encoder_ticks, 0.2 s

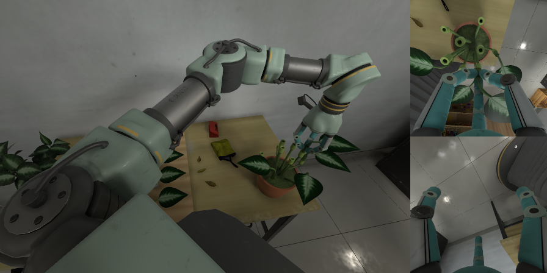R joints 78 98 -91 137 -127 96 111, 252 -431 200, 0 0 -100, 17 99 0, 142, tips 0 -82 147, 71 41 147, -71 41 147. L joints 97 12 -96 74 -116 105 25, 567 33 279, 0 -1 -100, 100 -4 0, 6, tips 0 10 147, 10 -5 146, -11 -6 147. Torso joints 393. Base. Head 40 46. Camera 87 49 698, 53 45 -72, 64 -77 0
2938,3164,1010,3610,598,3135,3306,142,0,-82,147,71,41,147,-71,41,147,3147,2190,957,2890,731,3244,2337,6,0,10,147,10,-5,146,-11,-6,147,393,0,0,2048,2503,2573

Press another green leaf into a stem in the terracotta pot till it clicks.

2938,3163,1010,3609,599,3136,3306,142,0,-82,147,71,41,147,-71,41,147,3130,2198,967,2894,729,3229,2363,0,0,-6,137,-8,4,134,10,6,133,393,0,0,2048,2503,2573
